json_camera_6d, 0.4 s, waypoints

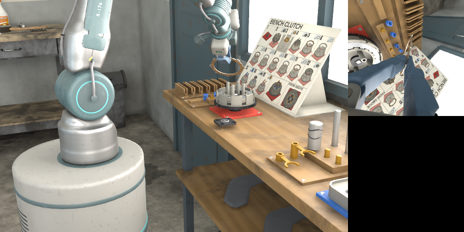R 174 -191 1468, 21 46 86, 19 -89 42, 2. Base. Camera 437, -3 -95 -31
{"arm": {"position": [0.174, -0.191, 1.468], "rotation": [-0.960, -0.074, 0.272, 0.189, -0.886, 0.424], "gripper": 0.002}, "base": [0.000, 0.000, 0.000]}

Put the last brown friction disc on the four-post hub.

{"arm": {"position": [0.196, -0.169, 1.410], "rotation": [-0.996, 0.044, -0.077, -0.056, -0.984, 0.171], "gripper": 0.000}, "base": [0.000, 0.000, 0.000]}
